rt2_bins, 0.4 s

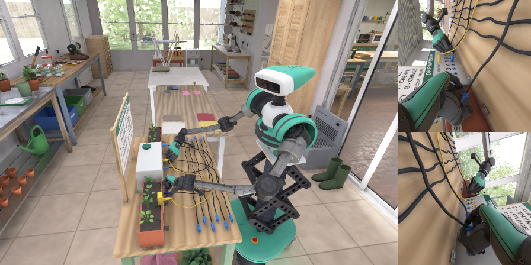R 655 -62 29, 64 26 -72, -6 95 29, 0, tips 21 42 106, 19 51 108, 7 45 62, -10 44 55, -23 42 50. L 672 193 37, 65 -3 -76, 3 100 0, 2, tips 21 -33 107, 19 -57 108, 7 -45 63, -10 -43 56, -22 -42 51. Base. Camera 639 1030 864, -14 -86 -49, -99 14 3

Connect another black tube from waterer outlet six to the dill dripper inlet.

0 126 115 113 90 136 130 255 127 122 134 127 134 134 128 129 126 128 128 127 128 129 128 127 128 128 128 128 128 255 128 128 128 128 128 128 128 128 128 128 128 128 128 128 128 128 128 128
